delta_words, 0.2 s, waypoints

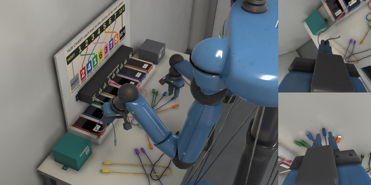R 196 1292 1449, 0 100 0, 72 0 -69, 26. L -125 1052 1011, -41 88 22, 88 32 36, 3. Base. Camera 2106, 1 66 75, 100 -1 0

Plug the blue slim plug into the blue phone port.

R left 2 down 20 near 1 tipaway 0 L near 1 tipright 1 open 2 B500500500
